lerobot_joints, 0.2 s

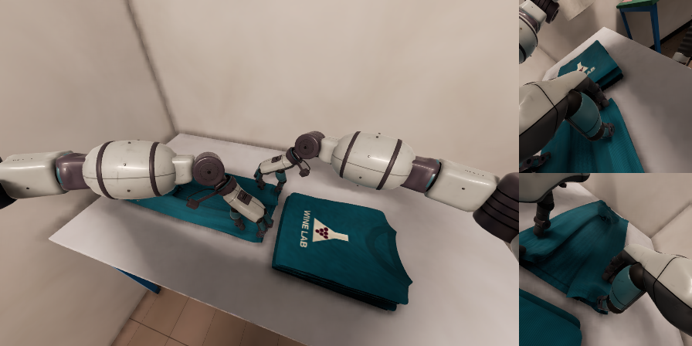R joints 105 34 -88 96 93 -48 -26, 716 43 29, 0 3 -100, 15 99 3, 41, tips 22 27 153, 30 88 155, 6 89 155. L joints 106 56 -95 122 101 -49 -43, 518 85 30, -1 -3 -100, 16 99 -3, 42, tips 21 -27 153, 30 -89 154, 6 -89 154. Torso joints 405. Base. Head 9 43. Camera 229 12 561, 72 11 -68, 15 -99 0
{"right_j1.pos": 104.7, "right_j2.pos": 34.3, "right_j3.pos": -88.4, "right_j4.pos": 95.5, "right_j5.pos": 93.2, "right_j6.pos": -48.4, "right_j7.pos": -26.4, "right_grip.pos": 34, "right_thumb_x.pos": 21.6, "right_thumb_y.pos": 27.4, "right_thumb_z.pos": 153.2, "right_index_x.pos": 29.8, "right_index_y.pos": 88.5, "right_index_z.pos": 154.8, "right_middle_x.pos": 6.1, "right_middle_y.pos": 88.9, "right_middle_z.pos": 154.5, "left_j1.pos": 106.1, "left_j2.pos": 56.4, "left_j3.pos": -95.4, "left_j4.pos": 122.4, "left_j5.pos": 100.6, "left_j6.pos": -48.9, "left_j7.pos": -43.1, "left_grip.pos": 35, "left_thumb_x.pos": 21.4, "left_thumb_y.pos": -26.9, "left_thumb_z.pos": 152.9, "left_index_x.pos": 29.6, "left_index_y.pos": -89.3, "left_index_z.pos": 154.4, "left_middle_x.pos": 5.7, "left_middle_y.pos": -89.1, "left_middle_z.pos": 154.1, "t1.pos": 404.9, "forward.pos": 0.0, "left.pos": 0.0, "turn_left.pos": 0.0, "pan.pos": 8.5, "tilt.pos": 43.0}

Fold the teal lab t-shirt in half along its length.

{"right_j1.pos": 104.5, "right_j2.pos": 34.2, "right_j3.pos": -88.5, "right_j4.pos": 95.4, "right_j5.pos": 93.1, "right_j6.pos": -48.3, "right_j7.pos": -26.6, "right_grip.pos": 35, "right_thumb_x.pos": 21.5, "right_thumb_y.pos": 28.1, "right_thumb_z.pos": 153.1, "right_index_x.pos": 29.8, "right_index_y.pos": 88.3, "right_index_z.pos": 154.8, "right_middle_x.pos": 6.1, "right_middle_y.pos": 88.8, "right_middle_z.pos": 154.6, "left_j1.pos": 105.9, "left_j2.pos": 56.4, "left_j3.pos": -95.5, "left_j4.pos": 122.3, "left_j5.pos": 100.5, "left_j6.pos": -48.8, "left_j7.pos": -43.2, "left_grip.pos": 35, "left_thumb_x.pos": 21.5, "left_thumb_y.pos": -27.1, "left_thumb_z.pos": 153.0, "left_index_x.pos": 29.7, "left_index_y.pos": -89.3, "left_index_z.pos": 154.5, "left_middle_x.pos": 5.6, "left_middle_y.pos": -89.1, "left_middle_z.pos": 154.2, "t1.pos": 404.9, "forward.pos": 0.0, "left.pos": 0.0, "turn_left.pos": 0.0, "pan.pos": 8.5, "tilt.pos": 43.1}
